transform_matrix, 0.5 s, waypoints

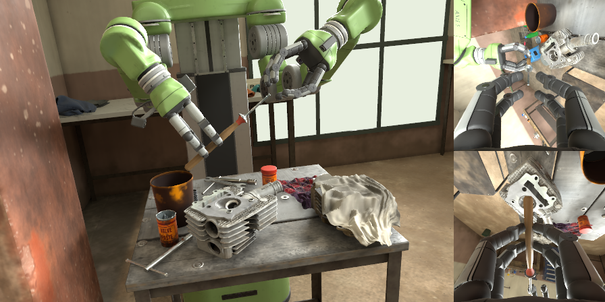R 674 -70 212, 18 54 -82, -98 3 -19, 7, tips 18 -12 146, 18 11 145, -18 11 146, -18 -12 145. L 642 83 308, 28 -80 -53, 15 58 -80, 20, tips 19 18 147, 18 -18 146, -18 -18 147, -18 18 147. Base. Camera 1329 -97 398, -95 9 -29, 12 99 -9
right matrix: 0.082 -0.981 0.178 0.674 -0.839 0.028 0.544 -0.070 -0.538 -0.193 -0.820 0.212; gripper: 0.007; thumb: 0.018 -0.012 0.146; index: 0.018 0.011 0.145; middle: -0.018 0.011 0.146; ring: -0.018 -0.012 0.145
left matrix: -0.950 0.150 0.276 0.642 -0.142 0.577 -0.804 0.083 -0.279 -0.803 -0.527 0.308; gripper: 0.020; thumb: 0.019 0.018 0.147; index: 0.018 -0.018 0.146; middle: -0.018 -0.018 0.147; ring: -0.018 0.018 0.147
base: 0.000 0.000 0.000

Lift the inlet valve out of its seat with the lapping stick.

right matrix: 0.272 -0.951 0.149 0.675 -0.824 -0.150 0.546 -0.070 -0.497 -0.272 -0.824 0.209; gripper: 0.000; thumb: 0.018 0.012 0.133; index: 0.018 -0.025 0.122; middle: -0.019 -0.023 0.124; ring: -0.019 0.024 0.122
left matrix: -0.950 0.156 0.271 0.643 -0.134 0.580 -0.803 0.078 -0.282 -0.799 -0.531 0.305; index: 0.018 -0.018 0.147
